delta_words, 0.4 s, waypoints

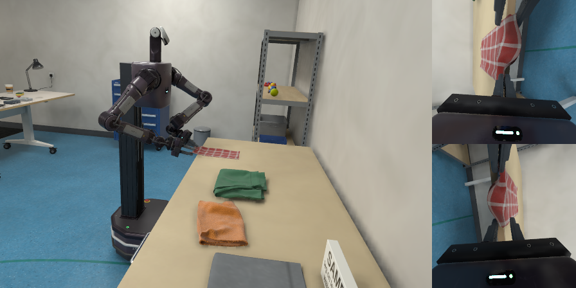R -114 605 1769, 95 29 12, 29 -96 -4, 26. L -97 607 1885, 82 44 -36, -45 89 7, 2. Base. Camera 1417, 2 29 96, 100 -6 0

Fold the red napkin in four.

R left 3 away 8 cw 1 tipleft 4 close 17 L right 0 tipaway 0 close 2 B500500500
